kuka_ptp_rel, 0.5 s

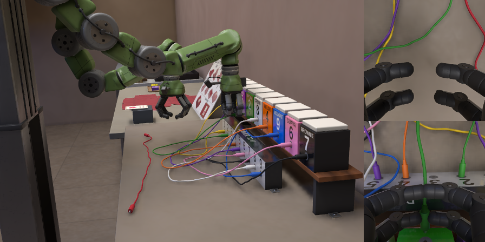R joints -23 39 5 59 134 128 67, 598 15 121, 1 0 -100, 0 100 0, 0, tips 18 -4 130, 18 5 130, -18 11 130, -18 -11 130. L joints -7 -13 26 103 113 156 93, 408 159 96, 0 0 -100, -89 46 0, 23, tips 18 20 131, 18 -20 130, -18 -20 131, -18 20 131. Torso joints 800. Base. Camera 288 -1287 447, 10 97 -24, 99 -12 -5

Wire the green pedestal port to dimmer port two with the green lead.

R: PTP_REL {A1 0.02, A2 0.04, A3 -0.03, A4 -0.05, A5 0.04, A6 -0.05, A7 0.01}
L: PTP_REL {A1 7.44, A2 -5.80, A3 -3.53, A4 9.67, A5 -0.42, A6 0.70, A7 13.18}
L: GRIP(23.0)
